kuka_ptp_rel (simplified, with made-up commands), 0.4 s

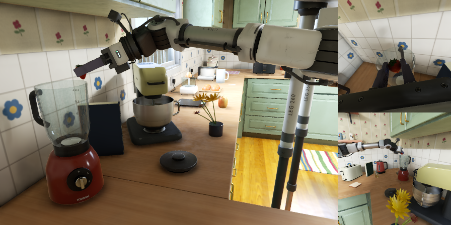R joints -4 100 83 90 135 52 -63, 799 -506 347, 68 -63 -38, -68 -74 1, 28. Torso joints 634. Camera 1101 36 419, -72 -62 -31, -64 76 -2

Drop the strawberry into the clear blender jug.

PTP_REL {A1 5.76, A2 -2.35, A3 1.88, A4 -10.69, A5 0.43, A6 -4.74, A7 3.51}
GRIP(27.8)
